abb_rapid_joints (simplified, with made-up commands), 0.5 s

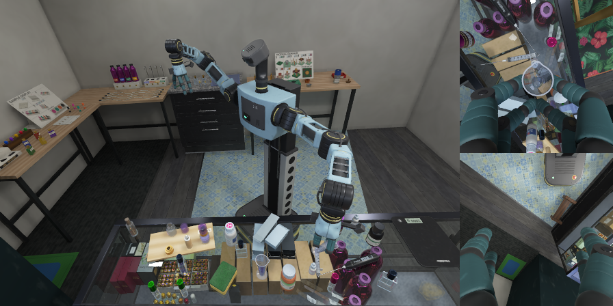R joints 170 57 -131 97 -48 115 125, 352 -316 1337, 0 0 -100, 0 100 0, 112, tips 19 -66 131, 19 66 131, -19 66 131, -19 -66 131. L joints 114 79 -103 50 -92 100 2, 392 672 1105, 1 -2 -100, 85 53 0, 22, tips 19 21 130, 19 -18 131, -19 -5 130, -19 5 130. Torso joints 760. Base. Camera 824 882 1786, -42 -69 -59, -82 57 -8
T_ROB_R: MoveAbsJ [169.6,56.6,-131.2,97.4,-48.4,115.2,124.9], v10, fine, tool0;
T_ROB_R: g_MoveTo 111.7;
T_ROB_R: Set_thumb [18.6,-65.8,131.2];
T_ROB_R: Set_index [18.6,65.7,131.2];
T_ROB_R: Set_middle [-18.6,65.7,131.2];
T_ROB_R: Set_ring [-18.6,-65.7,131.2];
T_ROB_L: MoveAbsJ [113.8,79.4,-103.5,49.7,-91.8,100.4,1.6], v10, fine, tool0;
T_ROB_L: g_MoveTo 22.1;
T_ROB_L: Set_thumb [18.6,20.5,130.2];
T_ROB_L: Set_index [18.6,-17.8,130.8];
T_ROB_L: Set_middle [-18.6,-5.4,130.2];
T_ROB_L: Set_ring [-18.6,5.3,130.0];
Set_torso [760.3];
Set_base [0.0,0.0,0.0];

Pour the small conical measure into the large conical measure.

T_ROB_R: MoveAbsJ [169.7,56.7,-131.2,97.4,-48.4,115.2,124.9], v10, fine, tool0;
T_ROB_L: MoveAbsJ [104.9,70.2,-99.8,48.4,-79.1,88.3,39.2], v300, fine, tool0;
T_ROB_L: g_MoveTo 7.5;
T_ROB_L: Set_thumb [18.6,8.5,126.2];
T_ROB_L: Set_index [18.6,1.0,123.2];
T_ROB_L: Set_middle [-18.6,11.0,121.2];
T_ROB_L: Set_ring [-18.6,-10.5,121.2];
Set_base [0.0,-0.1,0.0];
